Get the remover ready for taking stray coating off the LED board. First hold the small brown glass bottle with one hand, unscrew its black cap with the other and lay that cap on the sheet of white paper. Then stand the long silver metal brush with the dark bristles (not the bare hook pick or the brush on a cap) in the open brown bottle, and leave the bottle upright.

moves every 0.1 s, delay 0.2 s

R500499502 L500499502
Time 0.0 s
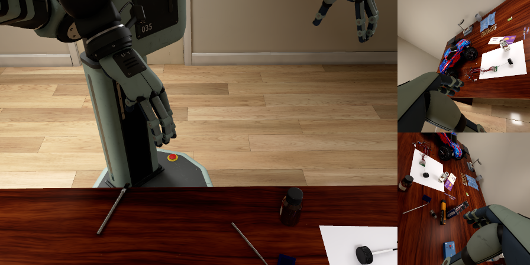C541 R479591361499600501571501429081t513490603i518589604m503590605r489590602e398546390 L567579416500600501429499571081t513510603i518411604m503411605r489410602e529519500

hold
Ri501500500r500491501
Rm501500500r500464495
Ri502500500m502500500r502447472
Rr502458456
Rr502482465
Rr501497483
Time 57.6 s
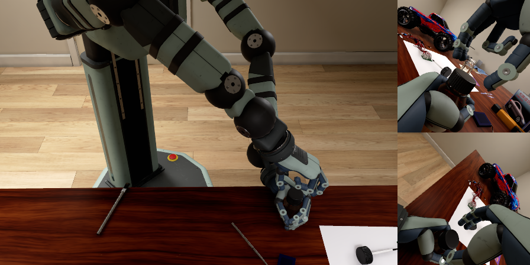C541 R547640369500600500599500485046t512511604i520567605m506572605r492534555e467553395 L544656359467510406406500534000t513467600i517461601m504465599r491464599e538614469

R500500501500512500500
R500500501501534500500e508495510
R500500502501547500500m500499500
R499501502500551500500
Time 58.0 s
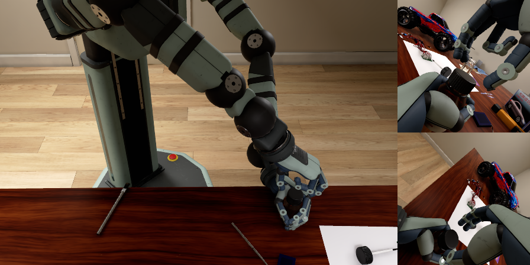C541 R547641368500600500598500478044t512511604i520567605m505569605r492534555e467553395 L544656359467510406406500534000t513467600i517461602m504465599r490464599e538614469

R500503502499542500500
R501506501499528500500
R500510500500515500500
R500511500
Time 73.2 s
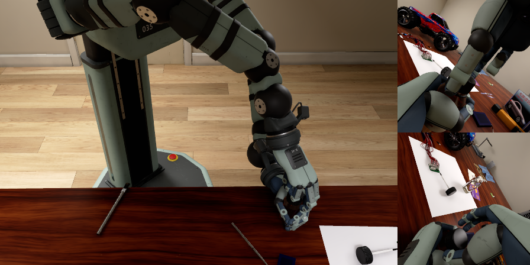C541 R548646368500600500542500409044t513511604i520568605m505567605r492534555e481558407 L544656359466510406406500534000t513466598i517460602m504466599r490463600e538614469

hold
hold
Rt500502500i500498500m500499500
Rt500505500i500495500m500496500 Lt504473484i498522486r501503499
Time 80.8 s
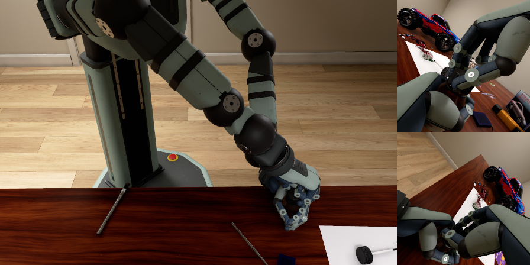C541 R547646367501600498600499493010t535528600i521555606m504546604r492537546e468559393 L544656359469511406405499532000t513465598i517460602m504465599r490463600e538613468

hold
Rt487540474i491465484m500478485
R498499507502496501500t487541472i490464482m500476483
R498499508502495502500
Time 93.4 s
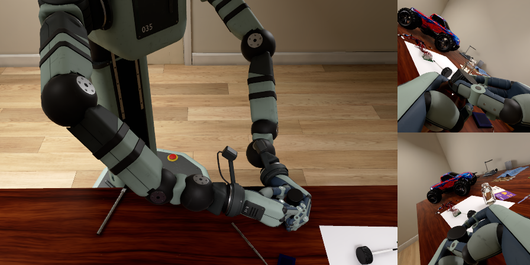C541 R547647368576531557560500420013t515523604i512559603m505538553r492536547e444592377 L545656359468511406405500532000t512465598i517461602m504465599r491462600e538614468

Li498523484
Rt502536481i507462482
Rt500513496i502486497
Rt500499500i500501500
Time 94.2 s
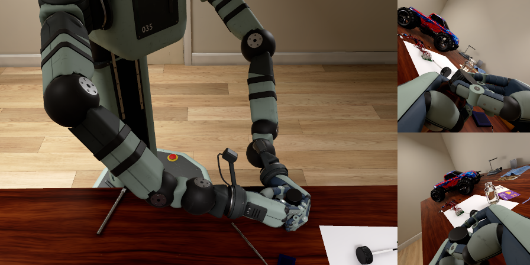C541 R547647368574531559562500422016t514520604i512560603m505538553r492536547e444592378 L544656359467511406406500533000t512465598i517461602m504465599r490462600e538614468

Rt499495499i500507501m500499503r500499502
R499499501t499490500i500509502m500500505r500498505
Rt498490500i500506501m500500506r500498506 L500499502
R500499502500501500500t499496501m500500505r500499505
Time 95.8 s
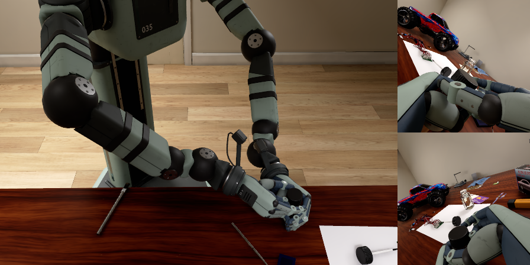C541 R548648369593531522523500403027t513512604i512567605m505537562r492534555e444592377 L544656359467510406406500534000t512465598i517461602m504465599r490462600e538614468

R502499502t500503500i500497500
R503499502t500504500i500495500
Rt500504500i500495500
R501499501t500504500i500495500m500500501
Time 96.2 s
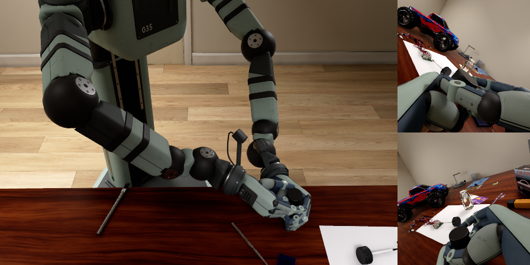C541 R548648369593531521522500403027t513513604i512566605m505537562r492534555e444592378 L544656359467510406406500534000t512465598i517461602m504465599r490462600e538614468

Rt500504500i500496500
Rt500504500i500496500
Rt500504500i500496500m500500501
Rt500499500i500496500
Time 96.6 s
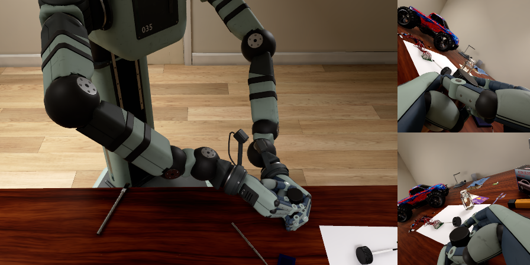C541 R549648369593531521522500403019t513517605i512560605m505537561r492534555e444592378 L544656359466510406406500534000t512465598i517461602m504465599r490462600e538614469

Ri500496500
Ri500495500
Rt500501500i500499500
Rt501522494i503482493m500500499r500500499
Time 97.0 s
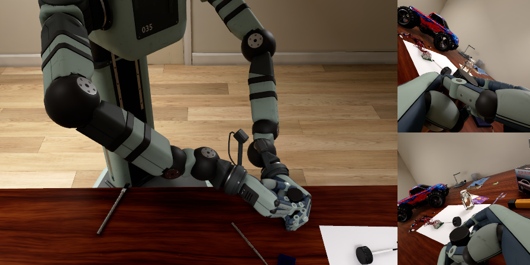C541 R549648369593531521522500403017t513517605i513556605m505537561r492534555e444592378 L544656359466510406406500534000t512465598i517461602m504465599r490462600e538614469

Rt504540482i507465480m500500498r500500497
Rt506543477i509462475m500500497
Rt504537483i507469482m500500498
Rt504540479i507467479m500500498r500500498
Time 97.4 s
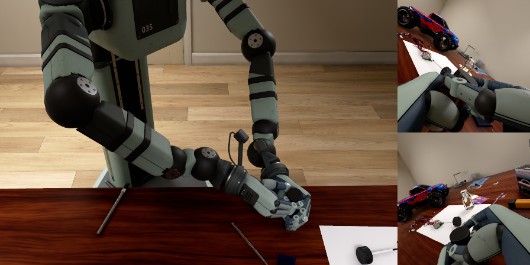C541 R549648369593531521523500403012t513520604i513552604m505537560r492534554e444592378 L544656359466510406406500534000t512465598i517461602m504465599r490462600e538614469

R499499502500499500500t505545472i509463472m500500498r500500498
R500499501500494500500t506546471i510461470m500500498r500500498
R502499501499488500500t505544471i509461469m500500498r500500498
R502499501499484500500t505543472i510460469r500500498
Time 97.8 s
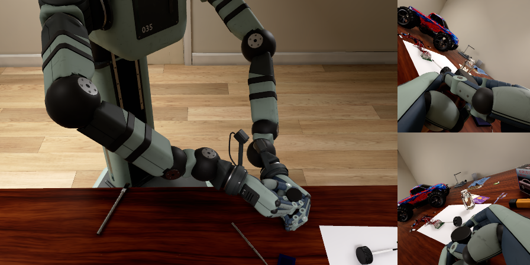C541 R549648369593530522524500403010t514523604i513551604m505539556r492534551e445593378 L544656359466510406406500534000t512465598i517461602m504465599r490462600e538614469

R502498501499484500500
R501498501500490501500t503537479i507465477m500498500r500501498
Rt501531485i506471483m500498500
Ri505472484
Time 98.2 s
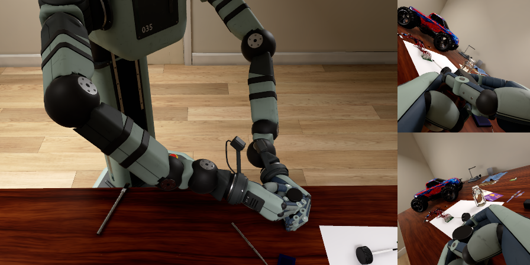C541 R550648369586530541543499410008t515525603i514550603m505540552r492534549e444592378 L544656359467510406406500533000t512465598i517461602m504465599r490462600e538614468

Rr500501499
hold
R501498502500497500500
R502498503499494500500
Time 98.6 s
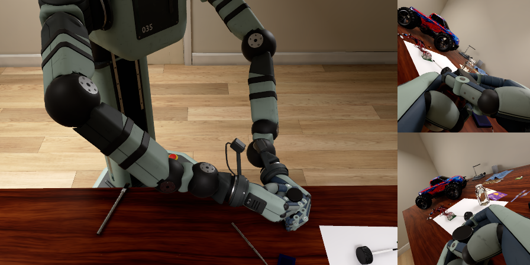C541 R550648369585531543545500411008t516524603i514549603m505539552r492535547e445592378 L544656359467510406406500533000t512465598i517461602m504465599r490462600e538614469

R501498503499495500500
hold
R500498503t501536481i506469481
Rt502540476i507466476
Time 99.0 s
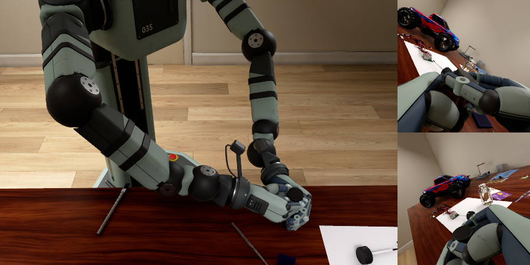C541 R550648370583531547550499413008t516524603i514549603m505539551r492536547e445592378 L545656359467510406406500533000t512465598i517461602m504465599r490462600e538614469

R501498503500498500500t503543472i508464472
R502498504500495500500
R504498505500493501500
R503498505500494501500
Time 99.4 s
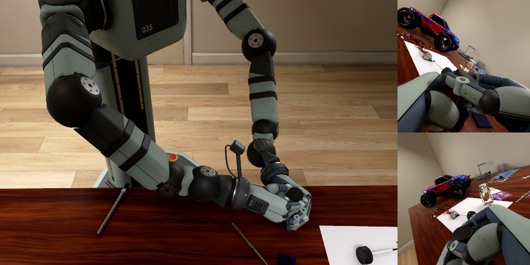C541 R550648370582530548551499414007t516524603i514548603m505539551r492536547e445592378 L545656359467510406406500533000t512465598i517461602m504465599r490462600e538614469

hold
hold
hold
R504498507500494500500
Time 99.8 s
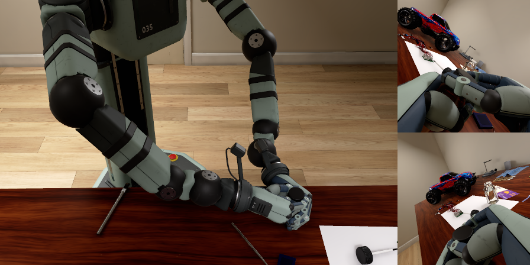C541 R551648370579531553556500417007t516524603i514548603m505538550r492536547e446593378 L545656359467510406406499533000t512465598i517461602m504465599r490462600e539614469

R507498509500490500500
R506498509500492500500
Lt502476487i498522485r500501500
hold
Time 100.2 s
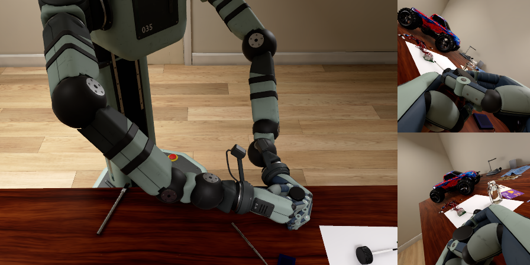C541 R552648371575531558561499421006t516524603i514548603m505538550r492536547e447593379 L546656360468510406405500532000t512465598i517461602m504465599r490462600e539614469

hold
R505498510500493500500
R507498512500489500500
R506498512500491501500
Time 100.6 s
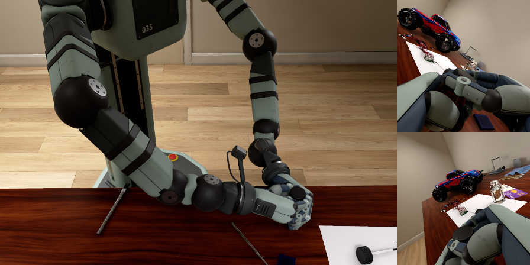C541 R552648371575531559562499422006t516524603i514548603m505538550r492536547e448594379 L546656360468510406405499532000t512465598i517461602m504465599r490461601e539614469

hold
hold
hold
R504498511501493499500
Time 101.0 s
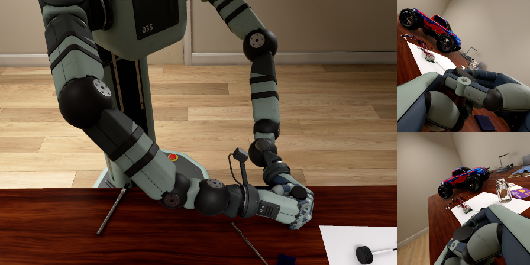C541 R552648372569532564568499427007t515524603i514548603m505538549r492536547e449594379 L546656360468509406405499532000t512465598i517460602m504465599r490461601e539614469

R503498511501489500500
R503498511501490500500
hold
Lt502477488r501503499
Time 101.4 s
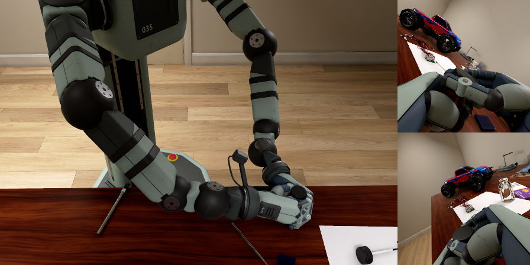C541 R552648372566532568572499431006t516524603i514548603m505538549r492536547e450596380 L546656360469509406405499532000t512465598i517461602m504465599r490461601e539614469

Rt502543471i507465473
R504498512
R506498515500494500500
R507498517500491500500
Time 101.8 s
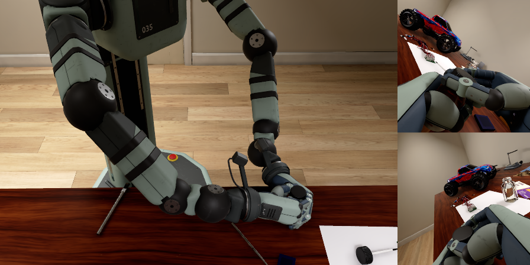C541 R552648372564531570574499433006t515524603i514548603m505538548r492536547e450597380 L546656360469509405405500531000t513465598i517461602m504465599r491462601e539614469

R507498517501492500500t505543472i508464472 Lt505475485i498521487r500504498
R506498516501494500500
hold
hold
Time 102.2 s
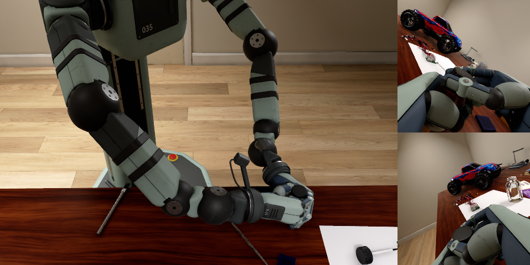C541 R552648373561532573577499436006t515524603i514548603m505537548r492536547e452598381 L547656361469509405405500531000t513464598i517460602m504465599r490462601e539614469

R506498519501493500500
R507498522501489500500
R507498522
R506498521
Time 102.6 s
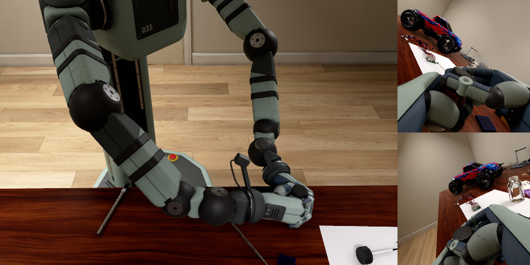C541 R553648373559532574578499438006t516524603i514548603m505537548r492536547e453598382 L547656361469509405405500531000t514464597i517460602m504465599r490463600e540614469

hold
hold
R507498519502499500500
R508498518502503500500
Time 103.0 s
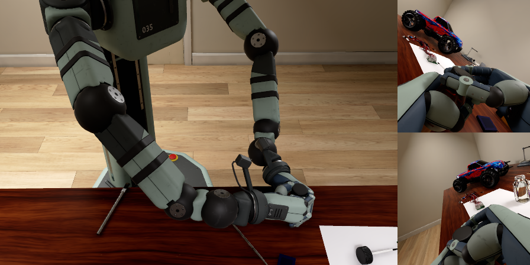C541 R553648374555532577581499442006t516524603i514547603m505537547r492536547e454600382 L547656361470509405405500530000t514464597i517459602m504465599r490463600e540614470

hold
hold
hold
hold
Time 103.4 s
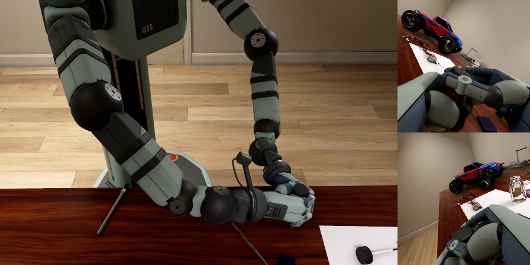C541 R553648374560532574578499437006t516524603i514547602m505537547r492536547e453598382 L547656361469509405405500531000t514464597i517459602m504465599r490464600e540614470

R507498518502501500500
R508498517502504499500
R507498517501503499500
hold
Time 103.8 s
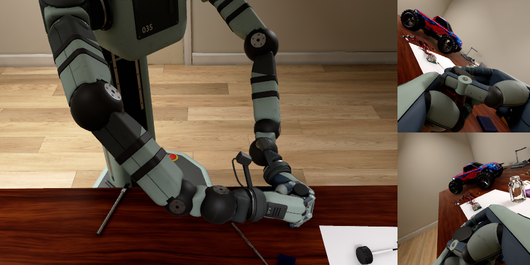C541 R553648374561532572577499436006t516524603i514547602m505537547r492536547e453597381 L547656361469509405405500531000t514464597i517459602m504465599r490464600e540614470

R507498517502498500500
hold
hold
hold
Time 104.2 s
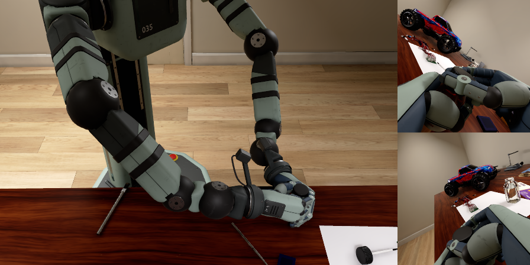C541 R554648373565532569573499432006t516524603i514547602m505537548r492536547e452596381 L547656361468509406405500532000t514464597i517459602m504465599r490464600e540614470

hold
hold
hold
R507497518502504500500
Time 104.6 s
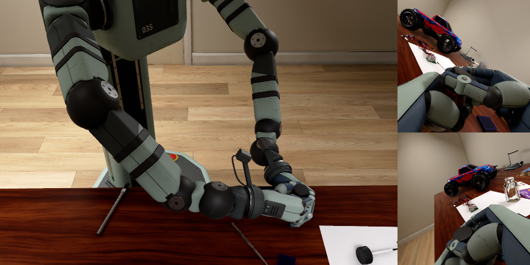C541 R554648373565532569573499432006t516524603i514547602m505537548r492536547e452596381 L547656361468509406405499532000t514464597i517459602m504465599r490464600e540614470

R507497518502510500500
R507498518501507499500
R507498517501501499500
hold
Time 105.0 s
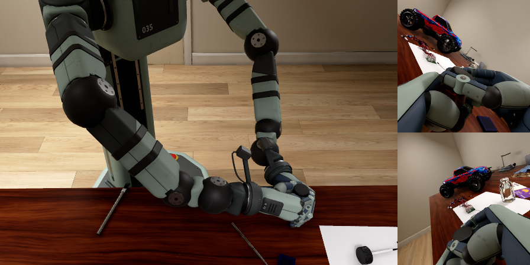C541 R554648373570532563567499426006t515524603i514547603m505538549r492536547e450594380 L548656361468509406405500532000t514464597i517459602m504465599r490464600e540614470

hold
R507498517502505500500
R507498517502510500500
R507498517502507499500
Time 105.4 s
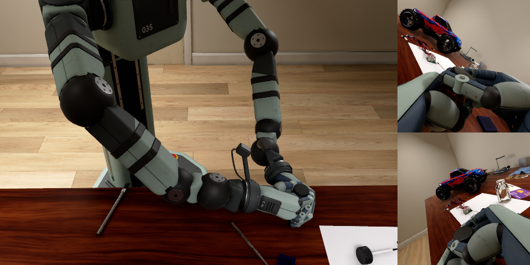C541 R554648373572532561565499424006t515524603i514548603m505538549r492536547e450593380 L548657361468509406405500532000t514464597i517459602m504465599r490464600e540614470

hold
hold
R507499516501504500500
R507498517501508500500
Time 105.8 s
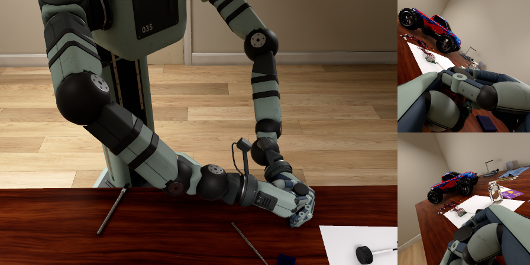C541 R554648373579532553556499417007t514524603i514548603m505539550r492536547e449592379 L547656361467509406406500533000t514464597i517459602m504465599r490464600e540614470

R507498517502506499500
hold
hold
hold
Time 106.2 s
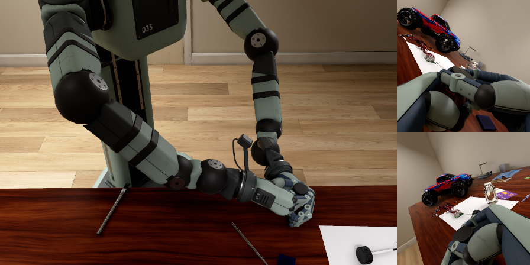C541 R554648373583532546549499413007t514524603i514548603m505539550r492536547e449591379 L547656361466508406406500534000t514464597i517459602m504465599r490463600e540614470

R508499516501505499500
R508499516501510499500
hold
R508499516502503500500
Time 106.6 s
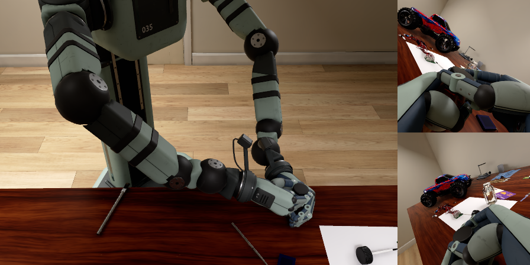C541 R554648373584532544547498412007t513524603i514547603m505539550r492536547e449591379 L547656361466509406406500534000t514464597i517459602m504465599r490463600e540614470

hold
hold
R507499515502493499500
R507499515502485499500
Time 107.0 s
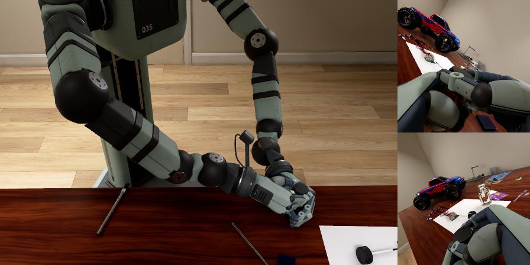C541 R554648373586533538541499409007t513524603i514547603m505539551r492536547e449591379 L547656361466508406406500534000t514464597i517459602m504465599r490463600e540614470

R507499514501481499500
R506499515501481499500
R506499515501481499500
R506499515502480499500
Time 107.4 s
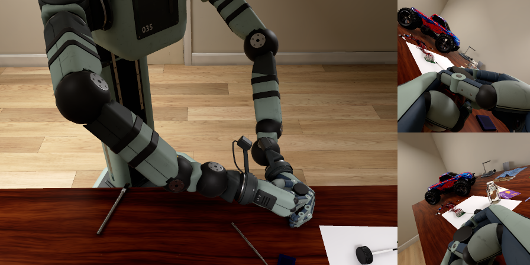C541 R554648373578532553556499417007t513524603i514548603m505538550r492536547e449591379 L547656361466508406406500534000t514464597i517459602m504465599r490463600e540614470

R505499515502479500500
R504499515501480500500
R504499515501486500500
hold
